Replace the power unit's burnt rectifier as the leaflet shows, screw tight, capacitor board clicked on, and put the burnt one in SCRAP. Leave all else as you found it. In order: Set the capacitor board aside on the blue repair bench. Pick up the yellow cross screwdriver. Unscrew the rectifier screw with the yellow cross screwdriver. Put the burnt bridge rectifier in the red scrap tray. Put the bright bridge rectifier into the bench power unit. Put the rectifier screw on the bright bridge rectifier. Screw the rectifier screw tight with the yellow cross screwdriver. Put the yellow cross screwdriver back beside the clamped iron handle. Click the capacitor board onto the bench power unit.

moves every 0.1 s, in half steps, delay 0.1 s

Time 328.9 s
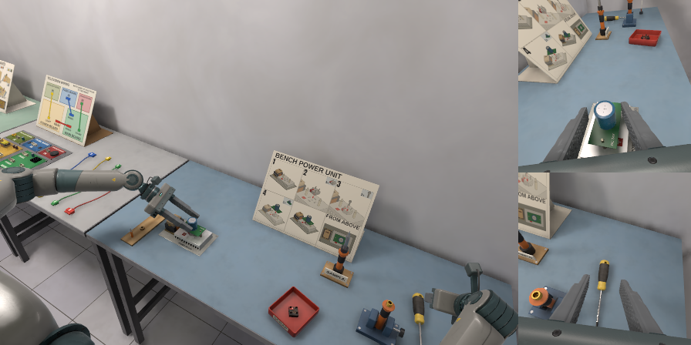C535 R635691378520577561595500469054e554660288 L452713466580557483478501402059e319660446

L447418512
L441406511
L435398511
L434394512
L435400511500500500500
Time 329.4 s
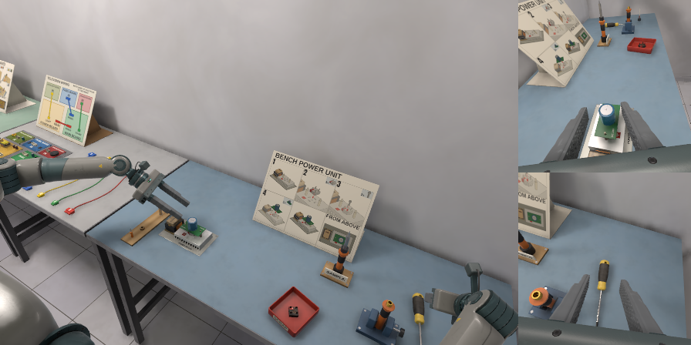C535 R635691378520577561595500469054e554660288 L442697468580557483479501402059e309651445

L441408511e459452493
L452426509
L464446504
L479466503
hold
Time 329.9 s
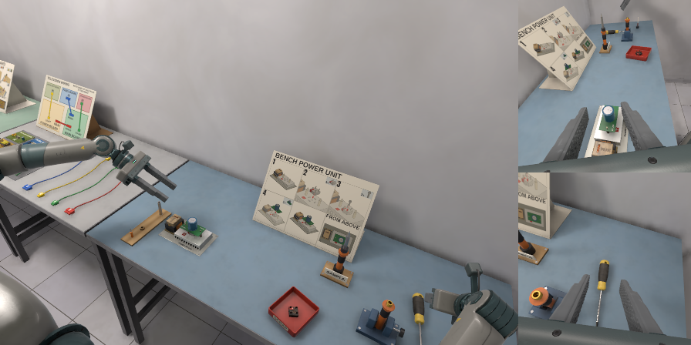C535 R635691378520577561595500469054e554660289 L433683470580557483479501402059e302645444

L494492500
hold
hold
hold
hold
